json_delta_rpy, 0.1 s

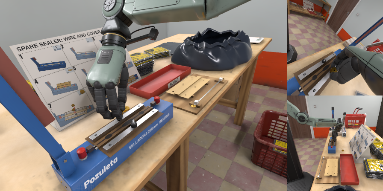R 116 601 100, 0 0 -100, -100 7 0, 17, tips 19 37 149, 30 73 150, 8 74 150, -13 51 67. Base. Camera -239 406 352, 83 28 -48, 27 -96 -9

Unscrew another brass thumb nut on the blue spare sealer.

{"arm": {"position": {"x": 0.2, "y": -0.1, "z": -0.4}, "rotation": {"roll": 0.2, "pitch": -0.1, "yaw": -0.4}, "grip": 0.02, "thumb": {"thumb_x": 0.5, "thumb_y": -7.9, "thumb_z": 2.3}, "index": {"index_x": 0.5, "index_y": 3.1, "index_z": 1.8}, "middle": {"middle_x": 0.5, "middle_y": 1.9, "middle_z": 1.4}}}
